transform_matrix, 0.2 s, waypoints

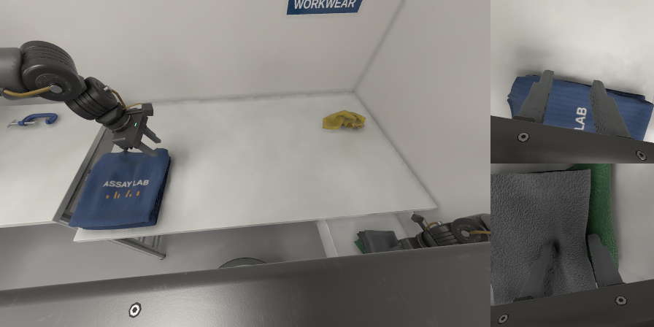R 193 -614 680, -1 7 -100, 0 -100 -7, 35. L 528 258 1002, 11 -26 -96, -99 8 -14, 41. Base. Head -5 55. Camera 122 -6 1453, 57 -5 -82, -9 -100 0
right matrix: 1.000 0.000 -0.005 0.193 0.001 -0.998 0.070 -0.614 -0.005 -0.070 -0.998 0.680; gripper: 0.035
left matrix: -0.116 -0.987 0.110 0.528 -0.961 0.084 -0.265 0.258 0.252 -0.136 -0.958 1.002; gripper: 0.041
base: 0.000 0.000 0.000
head: -0.086 0.961

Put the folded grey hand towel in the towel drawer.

right matrix: 1.000 0.001 0.002 0.194 0.001 -0.999 0.052 -0.621 0.002 -0.052 -0.999 0.681; gripper: 0.048
left matrix: -0.117 -0.987 0.109 0.528 -0.961 0.084 -0.265 0.258 0.252 -0.136 -0.958 1.002
head: -0.084 0.960
